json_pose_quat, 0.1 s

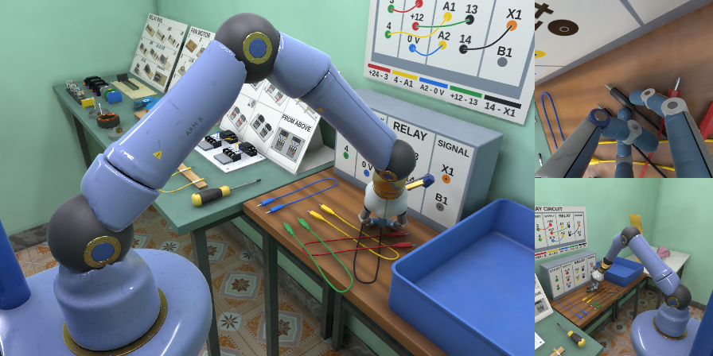R 644 -72 19, 41 31 -86, -69 -51 -52, 26, tips 0 29 102, 15 8 147, -14 9 146. Base. Camera -34 -523 582, 53 68 -50, 78 -62 -2
{"arm": {"position": [0.644, -0.072, 0.019], "rotation": [0.239, -0.859, 0.436, -0.120], "gripper": 0.026, "thumb": [0.000, 0.029, 0.102], "index": [0.015, 0.008, 0.147], "middle": [-0.014, 0.009, 0.146]}, "base": [0.000, 0.000, 0.000]}

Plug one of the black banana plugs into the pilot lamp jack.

{"arm": {"position": [0.643, -0.071, 0.015], "rotation": [0.239, -0.860, 0.436, -0.117], "gripper": 0.000, "index": [0.000, 0.000, 0.139], "middle": [0.000, 0.000, 0.139]}}
